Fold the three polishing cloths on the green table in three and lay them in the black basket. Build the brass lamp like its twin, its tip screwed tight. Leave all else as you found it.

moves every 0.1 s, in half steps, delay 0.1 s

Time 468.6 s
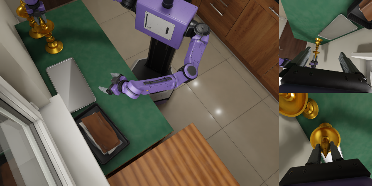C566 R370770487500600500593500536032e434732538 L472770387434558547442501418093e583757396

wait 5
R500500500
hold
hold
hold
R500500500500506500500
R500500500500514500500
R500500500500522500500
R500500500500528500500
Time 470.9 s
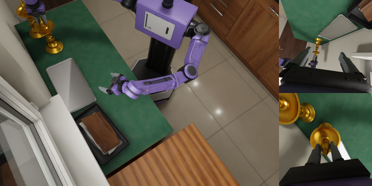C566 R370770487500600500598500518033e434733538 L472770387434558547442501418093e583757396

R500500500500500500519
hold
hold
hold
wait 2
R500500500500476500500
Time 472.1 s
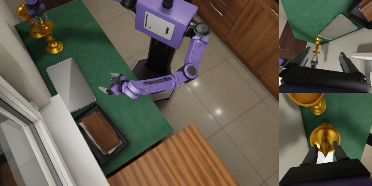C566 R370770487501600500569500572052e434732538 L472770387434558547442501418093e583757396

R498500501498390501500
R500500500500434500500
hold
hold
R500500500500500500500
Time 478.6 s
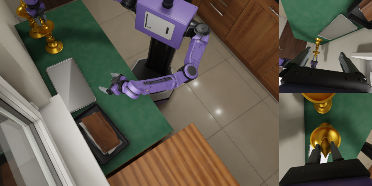C566 R370770487500600500563500578034e434732538 L472770387434558547442501418093e583757396

R500502500500516500500
R500502500500516500500
R500502500500516500500
hold
hold
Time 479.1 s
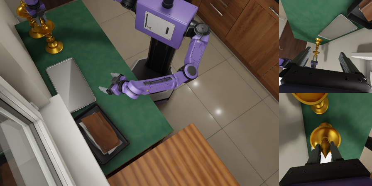C566 R370770486500600500572500569033e434732538 L472770387434558547442501418093e583757396

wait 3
R498502501500506500500
R498502501500512500500
R500502500500518500500
R500500500500498500500
hold
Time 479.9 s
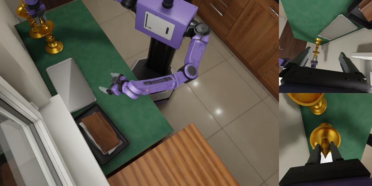C566 R370770486500600500577500564033e434732538 L472769387434558547442501418093e583757396

hold
hold
hold
R500500500500504500500
R500500500500510500500
R500500500500516500500
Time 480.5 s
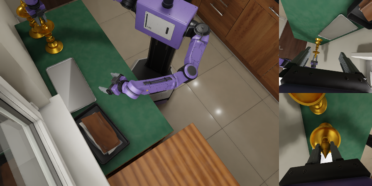C566 R370770486500600500575500566033e434732538 L472770387434558547442501418093e583757396

R500500500500520500500
R500500500500520500500
R500500500500520500500
R500500500500520500500
R500500500500518500500
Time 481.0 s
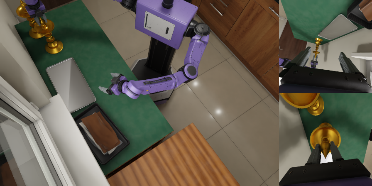C566 R370770486500600500582500557033e434732538 L472770387434558547442501418093e583757396

hold
R500500500500508500500
hold
hold
hold
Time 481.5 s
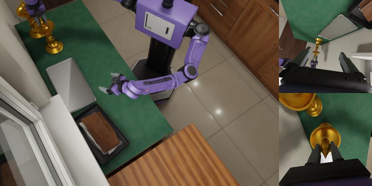C566 R370770486500600500586500551033e434732538 L472770387434558547442501418093e583757396

R500500500500502500527
hold
hold
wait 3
R500480500
R500460500
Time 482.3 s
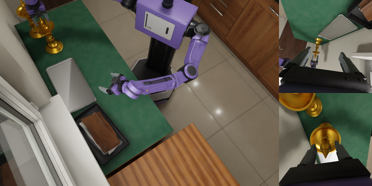C566 R370770486500600500586500550060e434732538 L472770387434558547442501418093e583757396

R502438499
R502428499
R502430499
R502442499
R509466499
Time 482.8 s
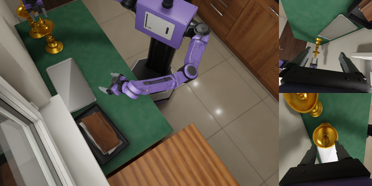C566 R370758486500600500586500550060e436726533 L472770387434558547442501418093e583757396

R521486495
R549500487
R579506476
R605512469
R620514468
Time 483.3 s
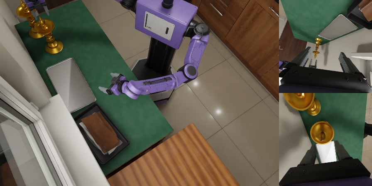C566 R377755484500600500586500550060e437725537 L472770387434558547442501418093e583757396

R618518472
R608522476
R596532483e491554529
R589542487e489560523
R585554491e490570524
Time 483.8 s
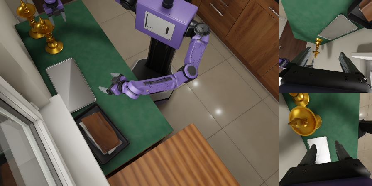C566 R401759478499600500586501550060e437733548 L472769387434558547442501418093e583757396

R581564493e495564523
R579574497
R576578500
R562570500
R546554502
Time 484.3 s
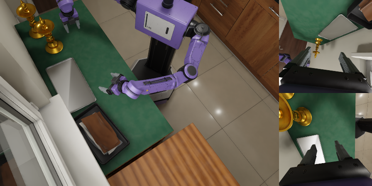C566 R418773477500600500586501550060e435747554 L472770387434558547442501418093e583757396

R526532501
hold
hold
hold
hold
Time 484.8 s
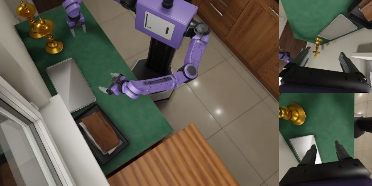C566 R424780477500600500586500550060e436752556 L472770387434558547442501418093e583757396

hold
hold
hold
hold
hold
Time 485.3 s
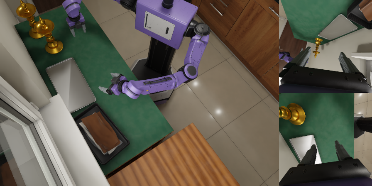C566 R424780477500600500586500550060e436752556 L472770387434558547442501418093e583757396

hold
hold
hold
hold
hold
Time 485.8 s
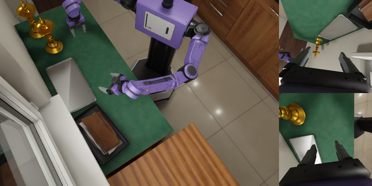C566 R424780477500600500586500550060e436752556 L472770387434558547442501418093e583757396

done
